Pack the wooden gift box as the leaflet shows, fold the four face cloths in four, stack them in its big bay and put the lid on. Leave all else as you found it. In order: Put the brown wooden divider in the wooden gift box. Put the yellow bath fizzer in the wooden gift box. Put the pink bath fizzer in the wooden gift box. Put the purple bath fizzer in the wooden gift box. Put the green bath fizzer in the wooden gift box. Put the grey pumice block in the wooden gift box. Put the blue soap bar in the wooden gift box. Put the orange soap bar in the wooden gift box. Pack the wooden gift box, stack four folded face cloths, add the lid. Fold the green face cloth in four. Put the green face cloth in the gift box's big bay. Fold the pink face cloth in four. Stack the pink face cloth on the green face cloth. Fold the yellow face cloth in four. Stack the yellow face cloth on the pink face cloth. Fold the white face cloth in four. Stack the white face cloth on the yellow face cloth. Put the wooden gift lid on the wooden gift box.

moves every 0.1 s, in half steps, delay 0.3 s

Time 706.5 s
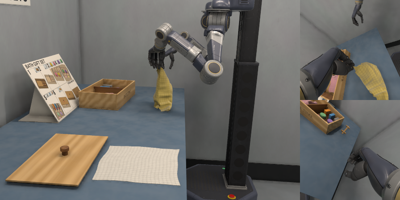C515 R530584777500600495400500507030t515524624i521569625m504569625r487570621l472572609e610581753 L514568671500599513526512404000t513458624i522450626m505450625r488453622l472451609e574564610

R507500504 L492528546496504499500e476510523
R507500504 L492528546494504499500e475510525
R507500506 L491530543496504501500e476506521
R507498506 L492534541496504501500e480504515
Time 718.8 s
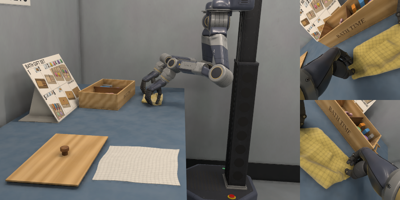C515 R500618725501600497402500480015t515531625i521560626m504561626r487563621l472564609e594583767 L508618671502600502600498509015t515469625i521438625m504438625r488439622l473436609e586569614

R498504500t500504499i500492498m500494499r500496500l500494500 L496502499t500496500i500505500m500504500r500505500l500504500
R498504500t500501499m500494499r500496500l500494500 L496502499t500494499i500505500m500505500r500505500l500504500
R498504500m500494499r500495500l500494500 Lt500494500i500505500m500505500r500506500l500504500
Rm500494499r500495500l501494500 Lt500494500i500505500m500505500r500506500l500504500
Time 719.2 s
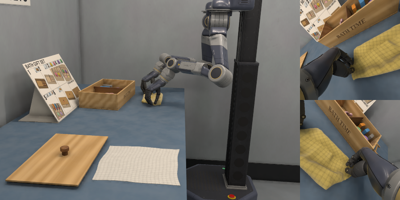C515 R500618725501600497402500480004t515534625i521551626m504555626r487558621l472557609e593583767 L507618671502600502600498509007t515465625i521443625m504443625r487444622l473441609e586569614

Rt500509498i500498499m500497498r500492500 Lt500493500i500506499m500505500l500504500
Rt502522493i499491496m500495497 Lt501492499i500506498m500505500l500504500
Rt504532486i498485493m501494496 Lt501490497i500505498m500502499l500505500
Rt505532484i497483491m501493496 Lt503478491i499511496m500505497
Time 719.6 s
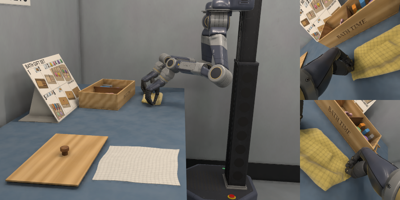C515 R499618725501600497402500480000t515533625i521547624m504549625r487552621l472550610e592583767 L507618671502600502600498509000t514461626i521448626m504448626r487451622l473446609e586569614

Ri497481490m501493496 Lt505467483i498517492m501508495
Lt506465481i497520491m501509495
Rt506527486 Lt506468482
hold
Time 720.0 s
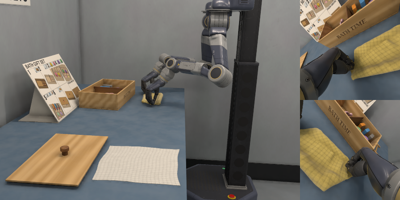C515 R499618725501600497402500480000t513543622i522547624m505547624r487547621l473548609e592583767 L507618671502600502600498509000t514455624i522450626m504451625r487453622l473451609e586569614

Li497520490
Rm500492496
hold
hold
Rt506527486
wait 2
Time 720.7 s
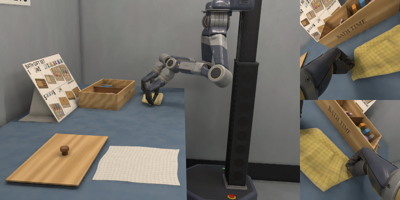C515 R499618725501600497402500480000t513545622i521548625m504548624r487547621l473548609e592583767 L507618671502600502600498509000t514452623i522451625m505450625r487453622l473451609e586569614

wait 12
R502500500
R502496500500502502500 L500498502
R503490503500504502500 L500490502501502502500
R505484503500506500500 L500482502
R505478503500508500500 L498478500501504502500
R506478501500508500500 L498476500
R505478503500506500500 L498476500502504500500
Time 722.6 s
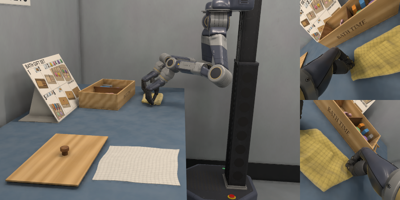C515 R499617725500600497402500481000t513545622i521548625m504548624r487547621l473548609e593583767 L506617671501600502600499509000t514452623i522451625m505450625r487453622l473451609e585569614

R505482503500504500500 L498482500502504500500
R504486501500504500500 L498488500500504502500t501505501i499499500m499499500r500496500l500496500
R502494500 L500494500
Rt505521490i498488494m500495497r500504500l500504500 L500498500500500500500t502493498i498505498m500502499r500497500
